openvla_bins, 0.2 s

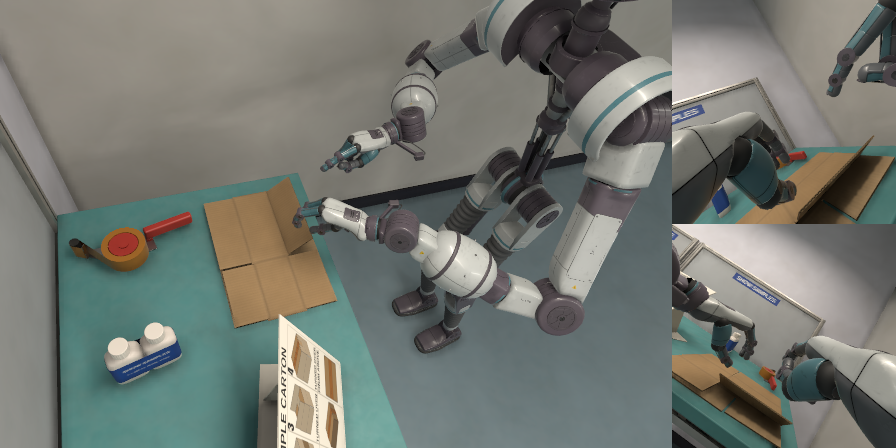R 7 -151 1369, -69 64 35, -58 -18 -79, 0, tips 44 96 117, 40 137 149, 7 50 80. L -72 0 1274, -72 27 63, 66 52 53, 30, tips 22 -33 154, 30 -83 155, 6 -83 155. Base. Camera 1137, 11 -60 -79

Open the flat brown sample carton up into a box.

125 123 127 124 125 135 0 128 128 128 128 128 128 128 128 128 144 129 135 143 106 120 65 128 128 128 128 128 128 128 128 128 128 128 128
